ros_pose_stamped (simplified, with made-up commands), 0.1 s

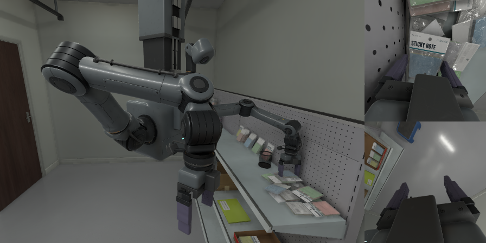R 415 -365 287, 0 0 -100, 0 -100 0, 94. L 565 475 47, 5 -4 -100, -79 -61 -1, 87. Base. Camera 589 -686 596, -55 80 -24, 82 57 1
right_pose: {position: {x: 0.4147, y: -0.3651, z: 0.2873}, orientation: {x: 1.000, y: 0.000, z: 0.000, w: 0.000}}
right_gripper: {position: 0.0940}
left_pose: {position: {x: 0.5653, y: 0.4748, z: 0.0468}, orientation: {x: 0.897, y: -0.440, z: 0.031, w: 0.008}}
left_gripper: {position: 0.0874}
base: {forward: 0.0000, left: 0.0000, turn_left: 0.000}

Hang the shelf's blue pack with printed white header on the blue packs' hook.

right_pose: {position: {x: 0.4146, y: -0.3651, z: 0.2872}, orientation: {x: 1.000, y: 0.000, z: 0.000, w: 0.000}}
left_pose: {position: {x: 0.5652, y: 0.4749, z: 0.0469}, orientation: {x: 0.897, y: -0.440, z: 0.034, w: 0.011}}
left_gripper: {position: 0.0844}
base: {forward: -0.0002, left: 0.0002, turn_left: 0.000}
